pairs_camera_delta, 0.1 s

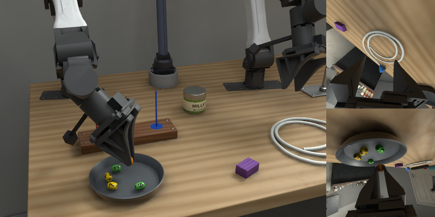R -73 104 747, 70 71 11, 29 -42 86, 15. L 331 -59 937, 5 99 -10, 68 4 73, 75. Camera 1277, -1 -89 -45

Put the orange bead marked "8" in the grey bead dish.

R: position x=+0 y=+2 z=+1 rotation rx=+0.0 ry=-0.3 rz=-0.1 grip=-4 | L: position x=+0 y=+0 z=+0
